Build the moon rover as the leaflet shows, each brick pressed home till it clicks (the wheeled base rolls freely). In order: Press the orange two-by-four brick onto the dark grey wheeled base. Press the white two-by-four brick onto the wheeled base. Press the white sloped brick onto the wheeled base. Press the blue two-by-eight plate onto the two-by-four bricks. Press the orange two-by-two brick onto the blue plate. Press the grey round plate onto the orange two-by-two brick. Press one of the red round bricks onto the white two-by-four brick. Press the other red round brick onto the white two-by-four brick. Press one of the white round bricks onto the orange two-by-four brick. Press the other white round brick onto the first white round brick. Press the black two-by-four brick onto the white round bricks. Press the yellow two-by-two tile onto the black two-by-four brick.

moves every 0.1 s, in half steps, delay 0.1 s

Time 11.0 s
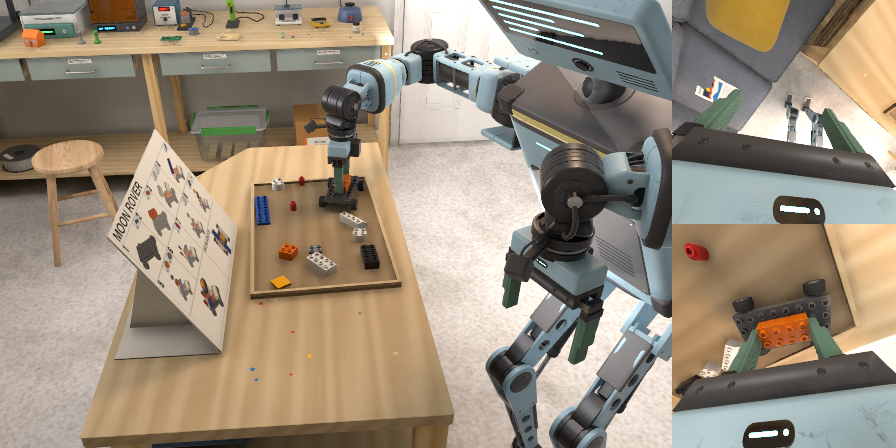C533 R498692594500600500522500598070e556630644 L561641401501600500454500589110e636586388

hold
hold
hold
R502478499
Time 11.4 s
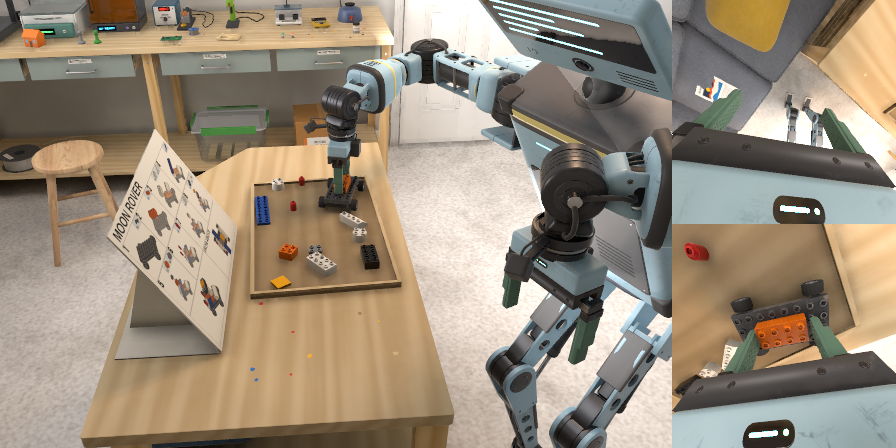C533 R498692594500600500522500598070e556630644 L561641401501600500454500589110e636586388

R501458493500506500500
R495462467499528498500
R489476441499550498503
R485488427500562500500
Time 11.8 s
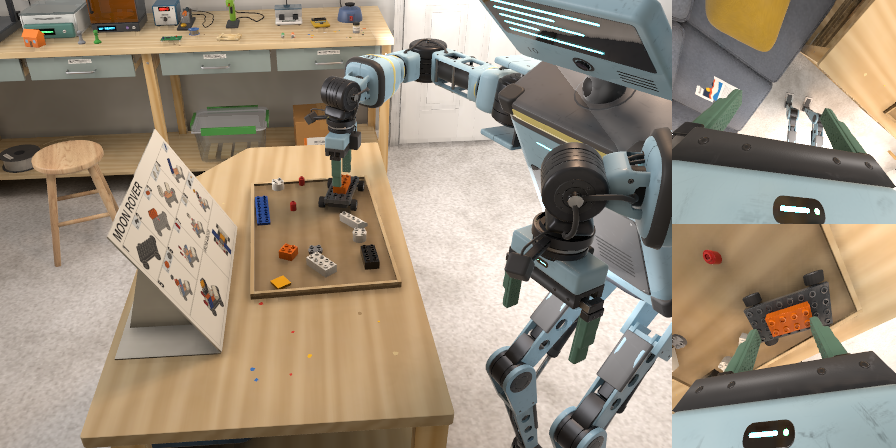C533 R498685589500600500535500594071e554629643 L561641401501600500454500589110e636586388

R488494424500564500500
R489498426500564500500e445488460 Le498500501
R489500426500564500500e446484457
R486498425500564500500
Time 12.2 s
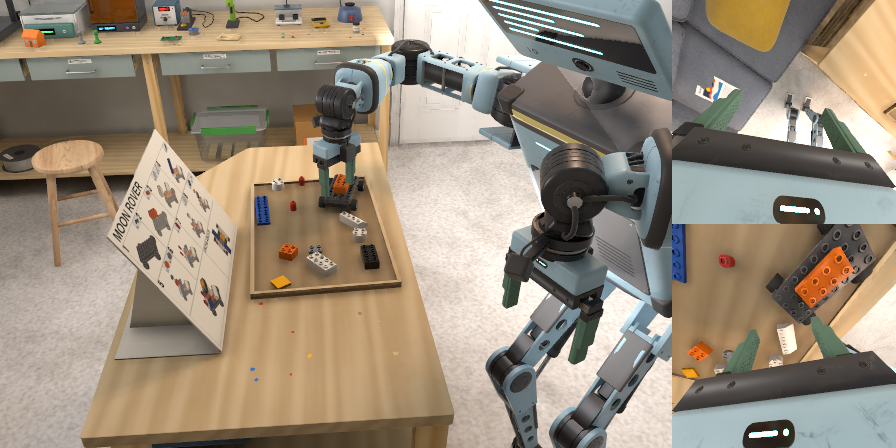C533 R495684571500600500578500562073e539626633 L561641401501600500454500589110e636586388

R487500426500566500500
R487500426500566500500
R489500426498564501500
R489500426498564501500e454484442
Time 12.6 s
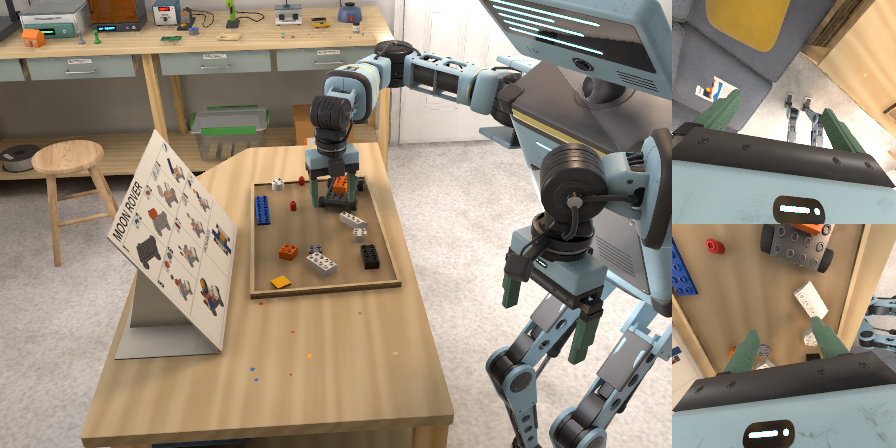C533 R492684557500600501597500524073e531625625 L561641401501600500454500589110e636586388

R488500424500564500500e458482440
R486500425500564500500
R489502426498564501500
R489504426500564500500
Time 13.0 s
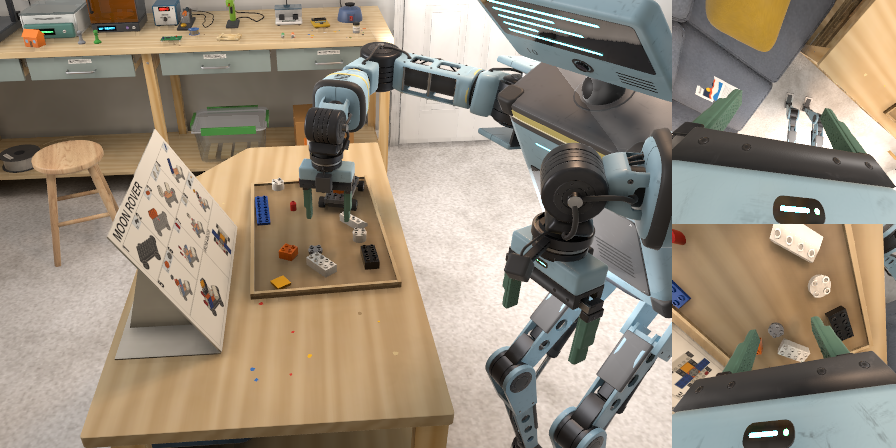C533 R489684538500600500595500470073e520622608 L561641401501600500454500589110e636586388

R487508426500564500500
R489520430500562500500
R489528439498554501500
R493532457498536501500
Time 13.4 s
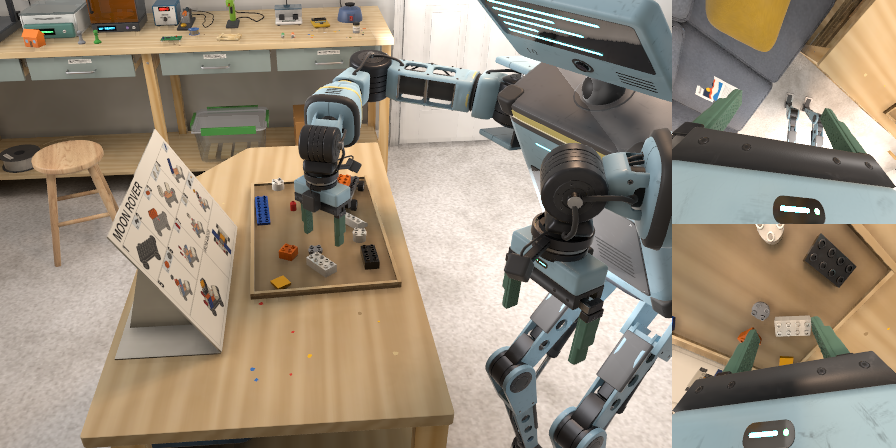C533 R487688523500600500572500431073e514623594 L561641401501600500454500589110e636586388

R496532478500520500500
R498522492500510500500
R499508498
R500500500
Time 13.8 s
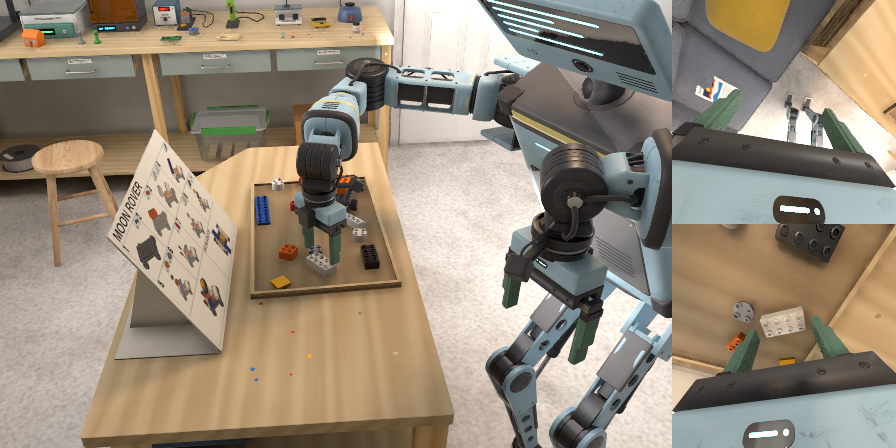C533 R486693520500600500565500424073e513625591 L561641401501600500454500589110e636586388

hold
R500500500
R498508501501498502500
R497518499
R497528499
R498534501e499510498
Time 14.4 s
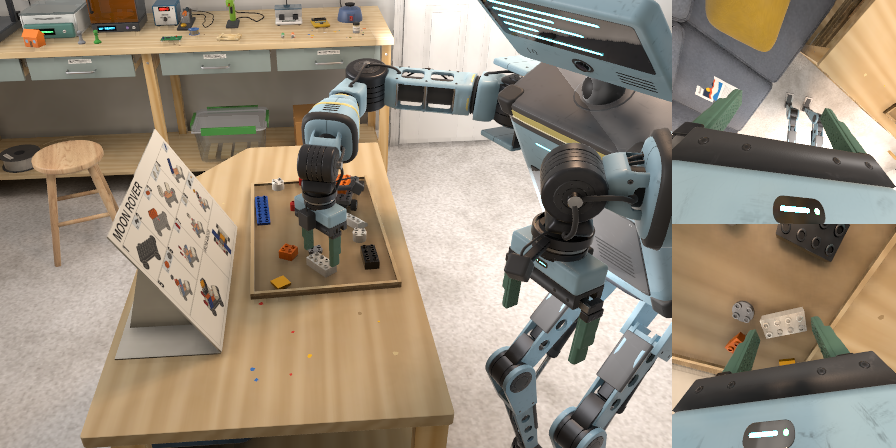C533 R486695520500600500566501425073e512626590 L561641401501600500454500589110e636586388

R500526500e500506500
R500512500e500502500
Re501500502
hold
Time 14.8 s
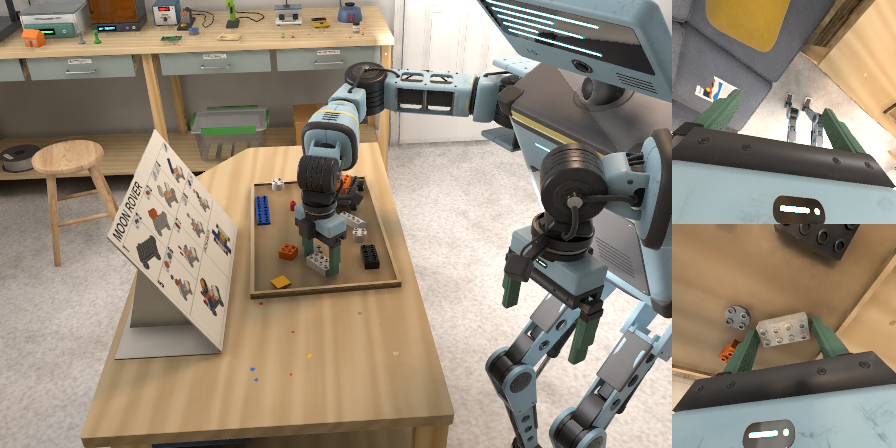C533 R486700520500600500566500425073e512627590 L561641401501600500454500589110e636586388

hold
R500500500500500500480
hold
hold
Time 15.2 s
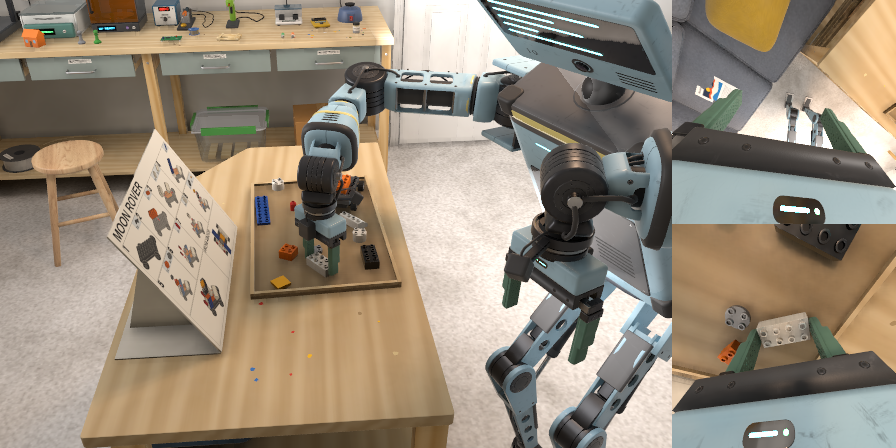C533 R486700520500600500566500425063e512627590 L561641401501600500454500589110e636586388

hold
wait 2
R502478504500498500500
R502454514500496500500
R507442548500486500500
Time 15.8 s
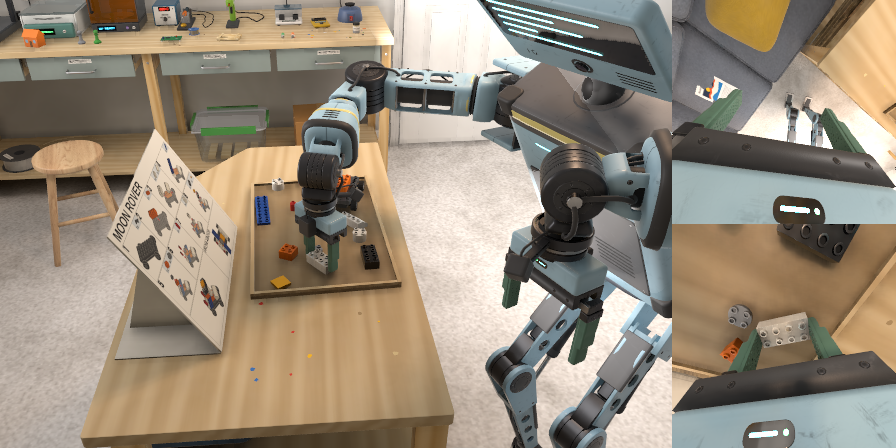C533 R486695521499600500567501426063e513625592 L560641401501600500454500589110e636586388

R514450584500476500500
R517468609499468498500
R519486618501464497500e551496602
R519496619502464499500e560502598
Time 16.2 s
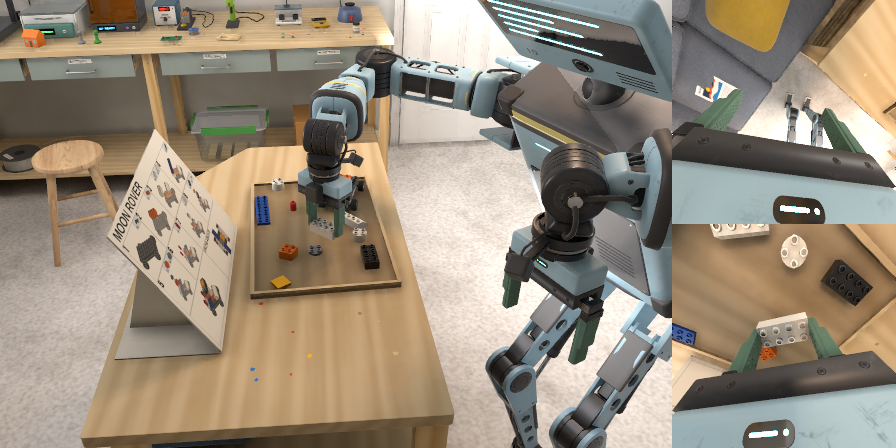C533 R489688540499600500580500440063e519623607 L561641401501600500454500589110e636586388

R519498619500466500500e567510594
R519500619500466500500
R519504618502466499500
R514502600502470499500
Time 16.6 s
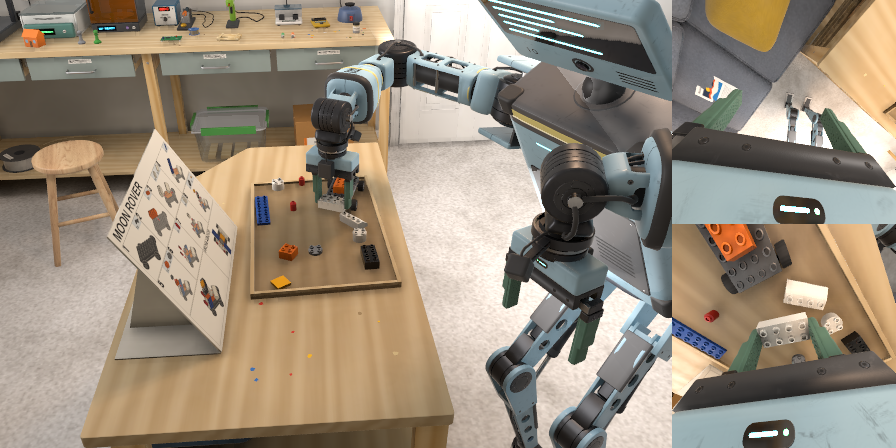C533 R493687566499600500593500463063e533625628 L561641401501600500454500589110e636586388

R513504578502476499500
R509508551502484499500
R505512529500492500500
R501508511500496500500
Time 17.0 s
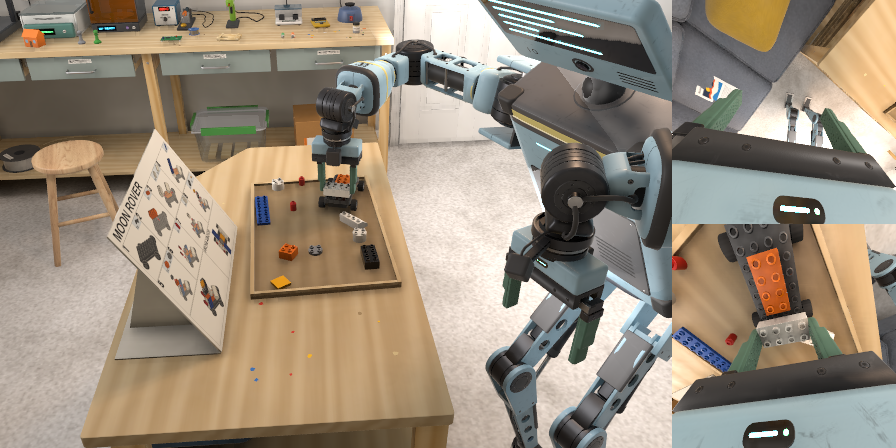C533 R496688580500600500598500478063e545628638 L561641401501600500454500589110e636586388

hold
R500500500
hold
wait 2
R501504502500502500500
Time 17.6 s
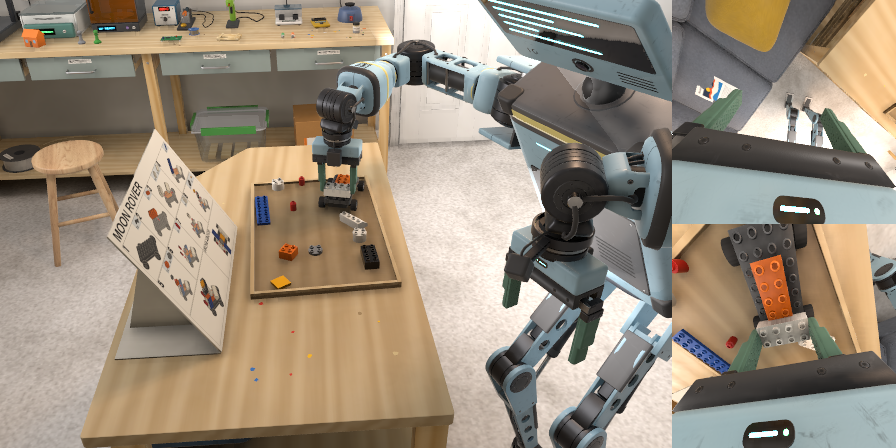C533 R496689581500600500598500479063e546628639 L561641401501600500454500589110e636586388

R499508503
R499508503
R500508500
R500514500
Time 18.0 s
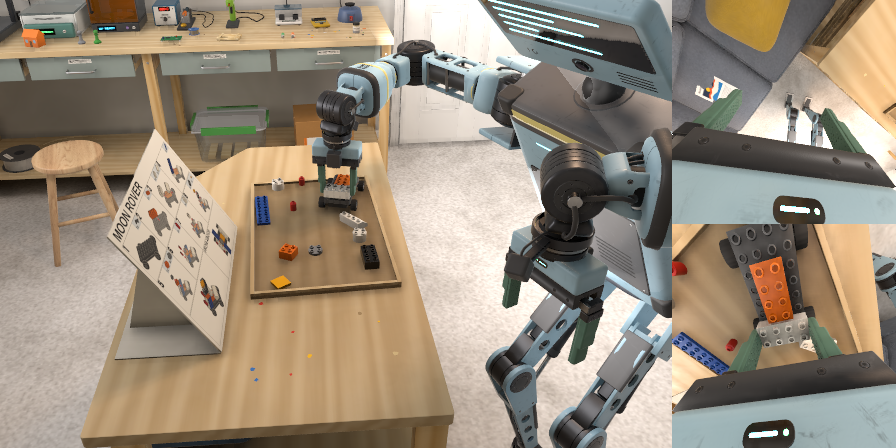C533 R496691582500600500598500478063e547629639 L561641401501600500454500589110e636586388

R500522500
R500530500
R501536502
R500532504
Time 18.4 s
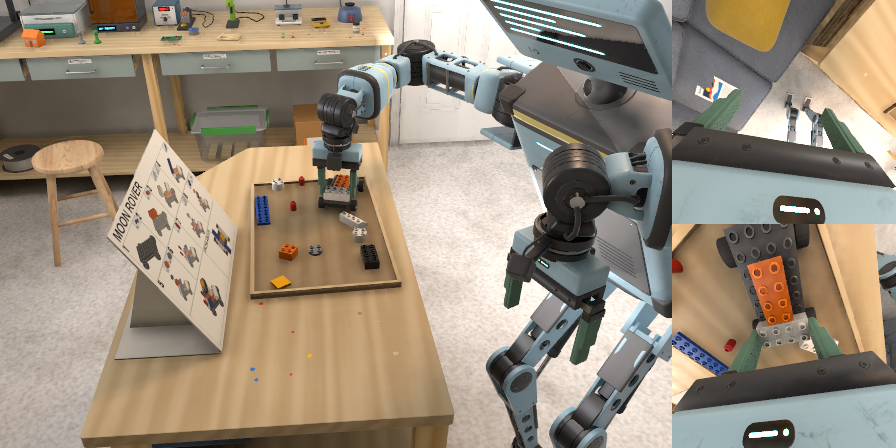C533 R496692581499600500598501478063e546629639 L561641401500600500454500589110e636586388

R501528506
R501514506
R500502504
R501498502
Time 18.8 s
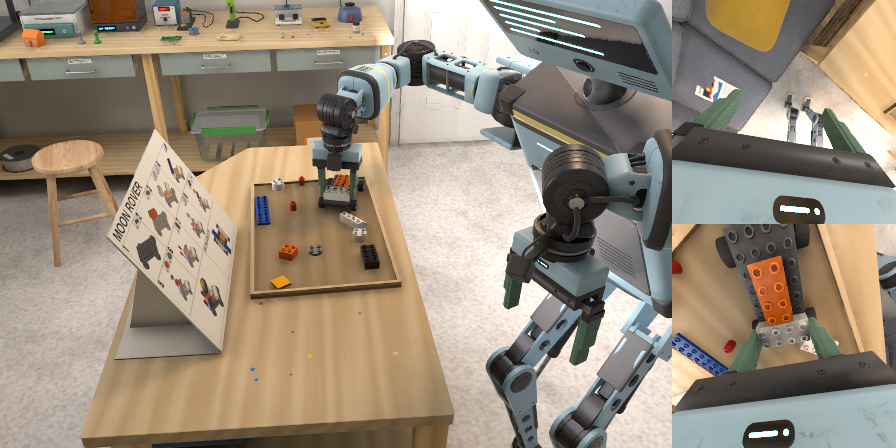C533 R496692582500600500598500478063e546629639 L561642401501600500454500589110e636586388

hold
hold
hold
hold
R500500500500500500510
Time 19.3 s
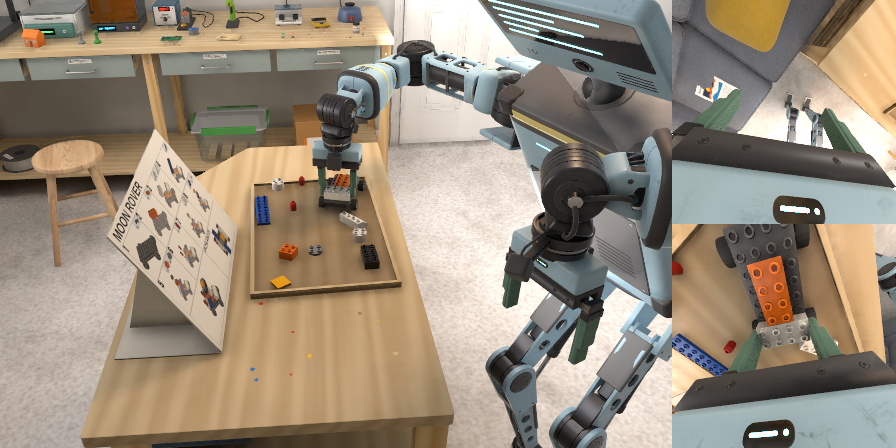C533 R496692582500600500598500478063e546629639 L561641401501600500454500589110e636586388

R500500500500500500507
hold
hold
hold
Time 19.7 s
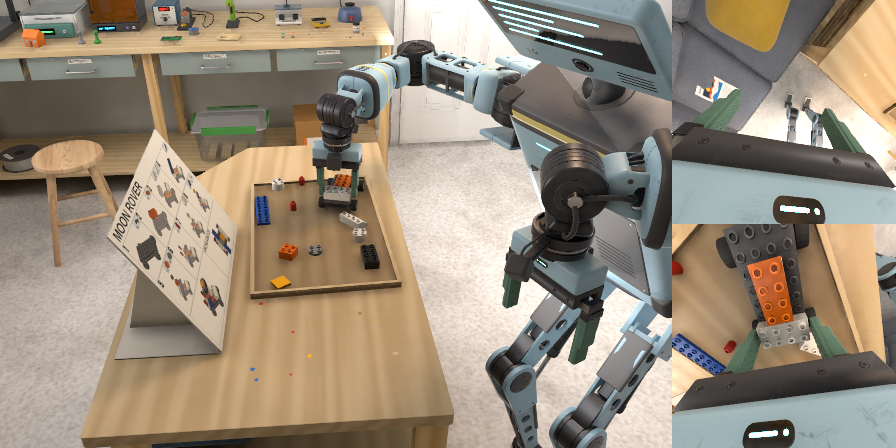C533 R496692582500600500598500478070e546629639 L561641401501600500454500589110e636586388

hold
R500478500
R503458496500504500500
R509454478500522500500
R517464456500542500504
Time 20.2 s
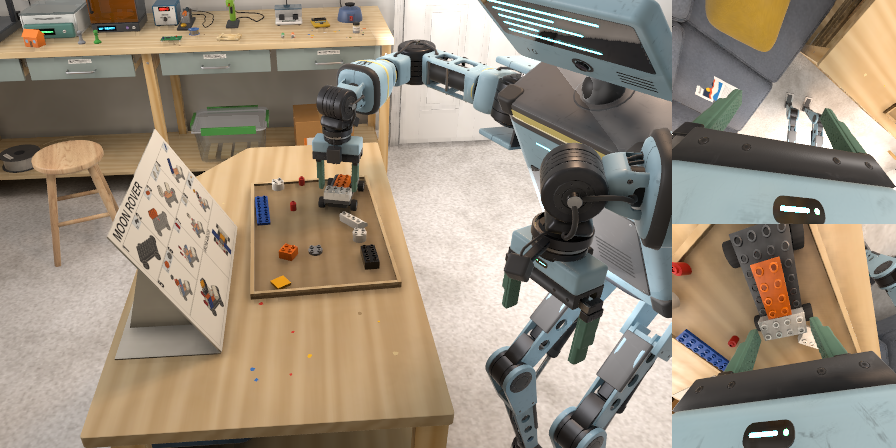C533 R497685580500600500596500471070e546628639 L561641401501600500454500589110e636586388

R523480442500554500500
R526500439500558500500
R525524441500556500500e466494476
R521540452499548498500e471494476
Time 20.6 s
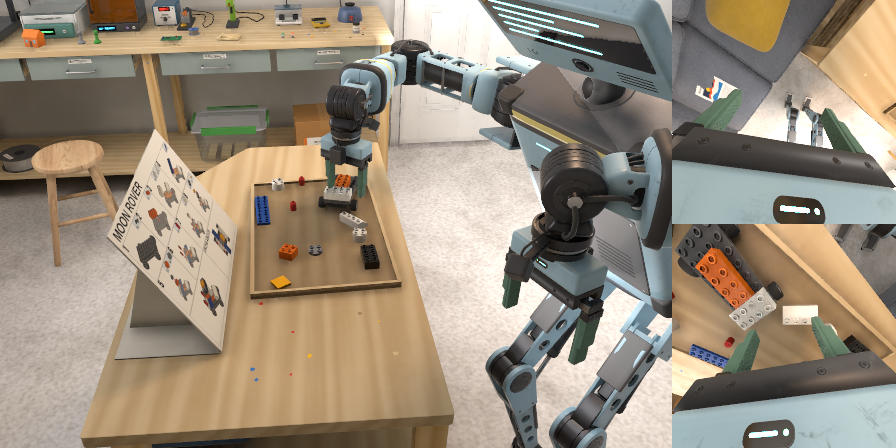C533 R502685567499600500576501435074e540627634 L561641401501600500454500589110e636586388

R511544472499528498500
R502540490
R500524500
R500508500
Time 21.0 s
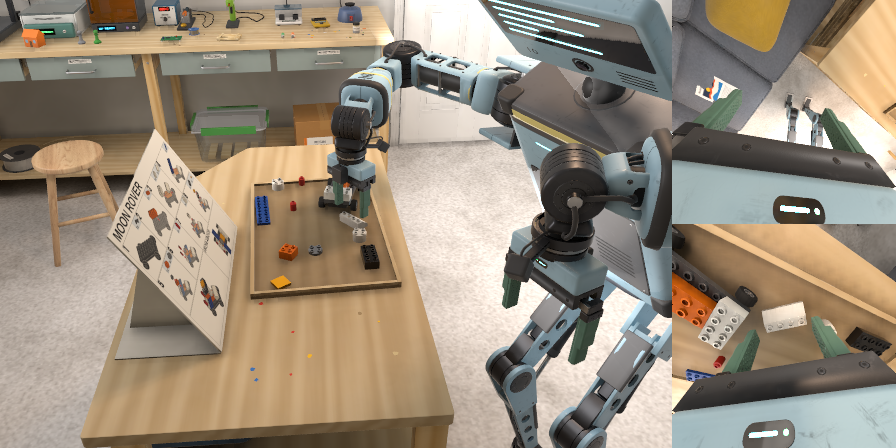C533 R503692563500600500567500426074e537627632 L560641401501600500454500589110e636586388

hold
hold
R502508499
R504516498
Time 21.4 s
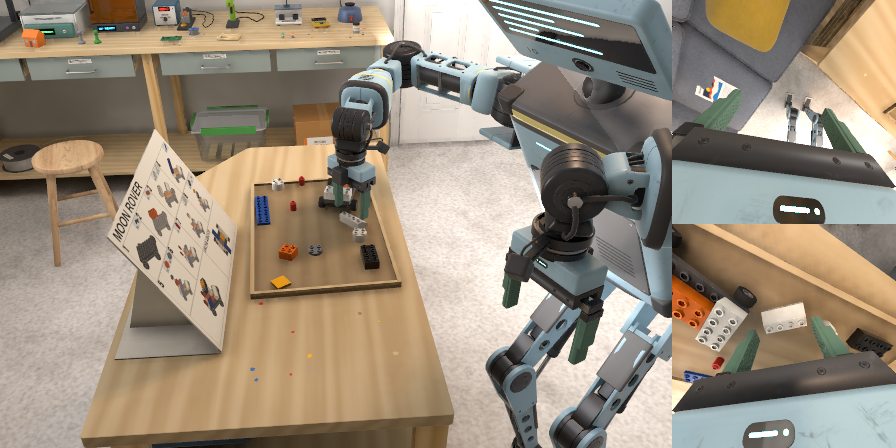C533 R503693563500600500568500426074e537627632 L561641401501600500454500589110e636586388

R502528499
R500534500
R500526500
R500512500
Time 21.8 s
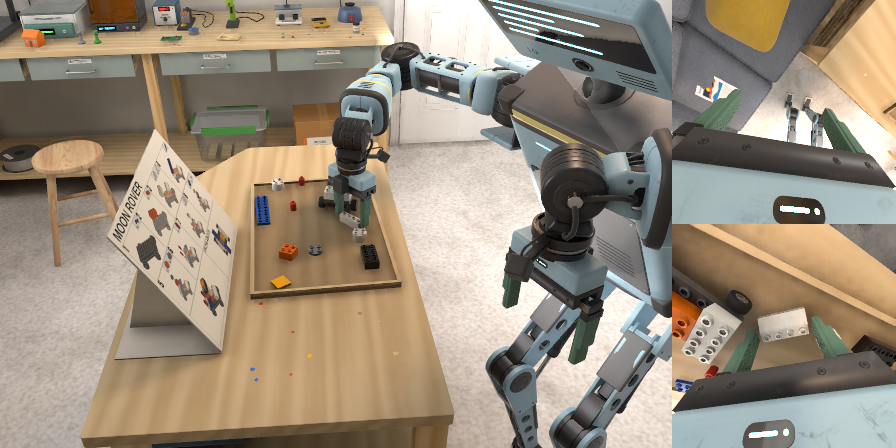C533 R504699563500600500568500426074e536628631 L561641401501600500454500589110e636586388

hold
hold
R500500500500500500479
hold
hold
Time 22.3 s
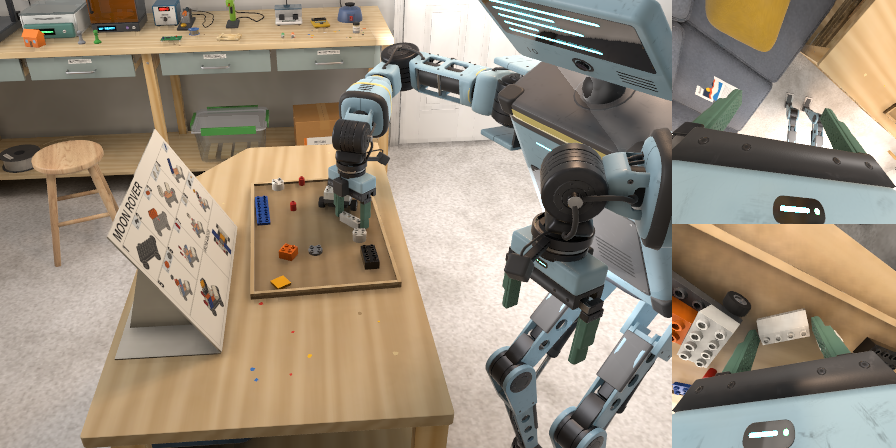C533 R504700563500600500568500426068e536629631 L561641401501600500454500589110e636586388

hold
hold
hold
R502478499
R500450500
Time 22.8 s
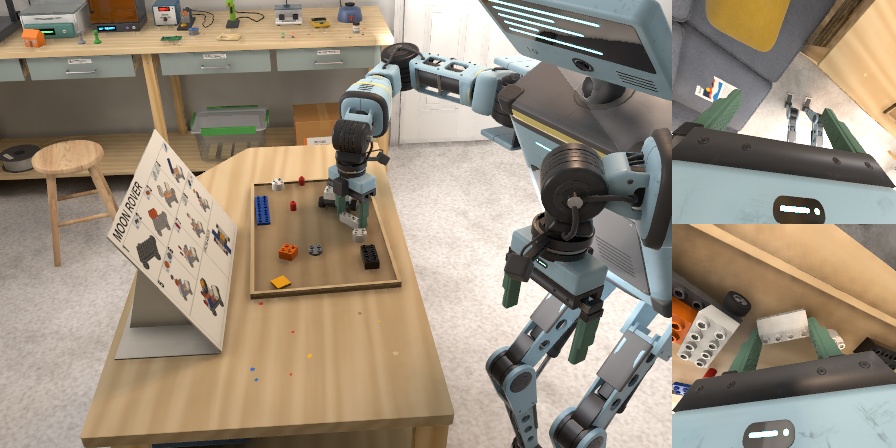C533 R504699563500600500568500426063e536629631 L561641401501600500454500589110e636586388

R500420504500498500500
R500406518500494500500
R497428555500478500500
R494460594500460500500
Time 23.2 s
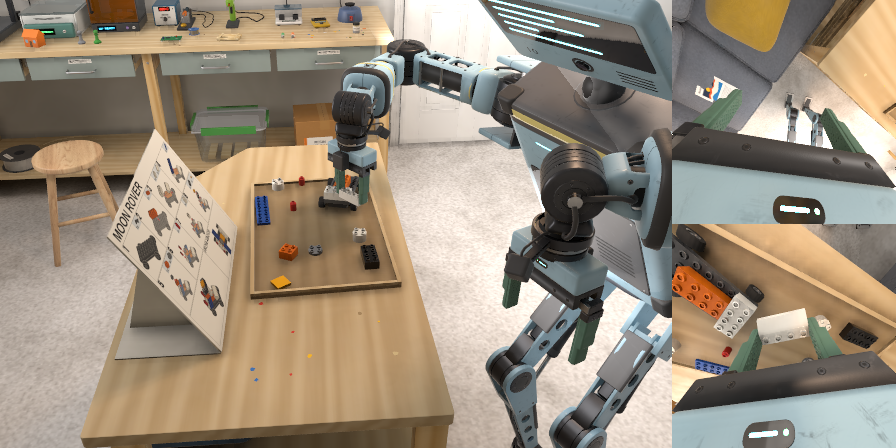C533 R503681568500600500573500432063e542626635 L561641401501600500454500589110e636586388

R493484614500452500500
R493496619502452499500
R492504617502452499500e570522535
R492512608500454500500e562524528 Le499506498
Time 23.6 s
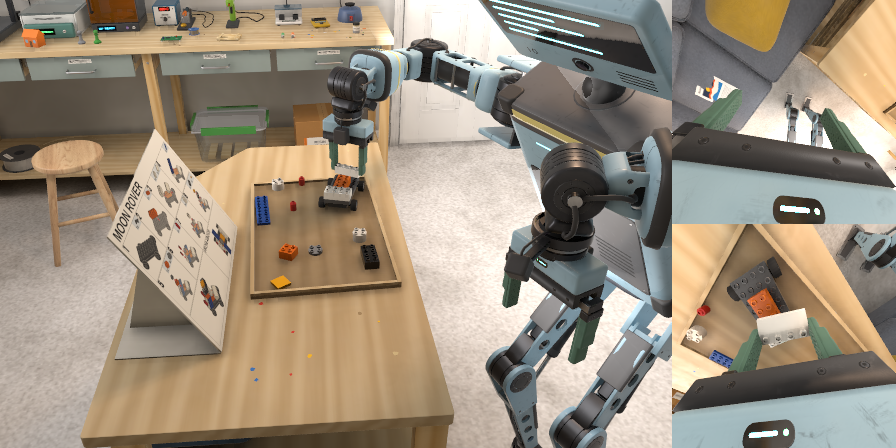C533 R502679591500600500591500458063e554629644 L561641401501600500454500589110e636586388

R494528576501466502500
R497542539503482501500
R500544513502492499500
R499532503
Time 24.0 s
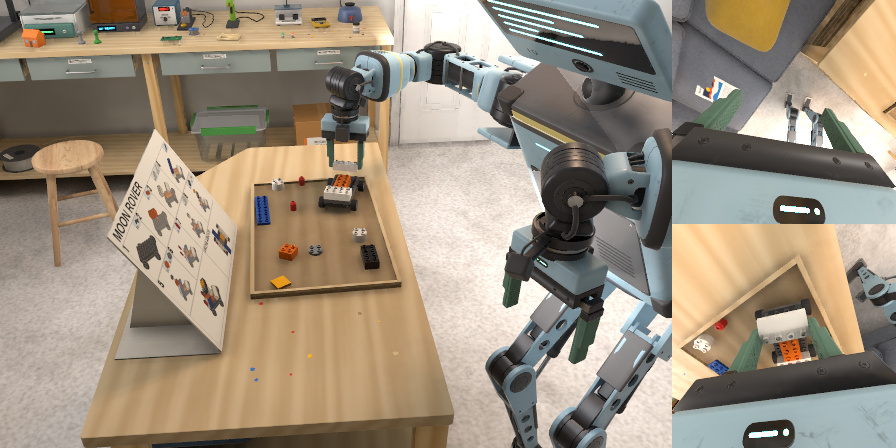C533 R501686605500600500597500478063e564632648 L561641401501600500454500589110e636587387

R500516500
hold
hold
R500500500
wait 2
R498504496
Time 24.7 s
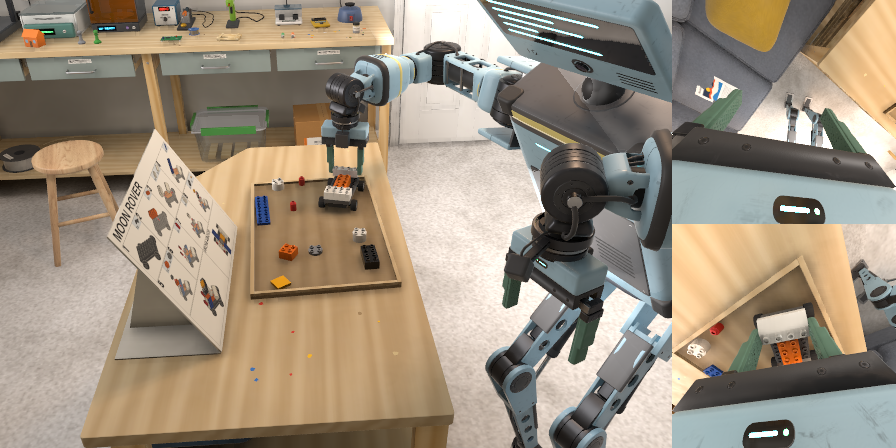C533 R501689605500600500598500478063e564632648 L561641401501600500454500589110e636587387

R498510492
R499510494
R499510498
R500516500
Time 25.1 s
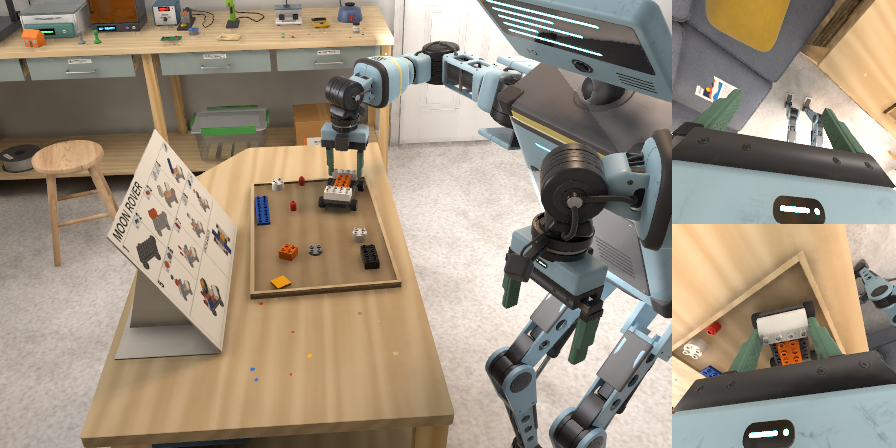C533 R501690604500600500598500478063e564632648 L560641401501600500454500589110e636587387

R500522500
R501530502500502500500
R500536504
R500532504
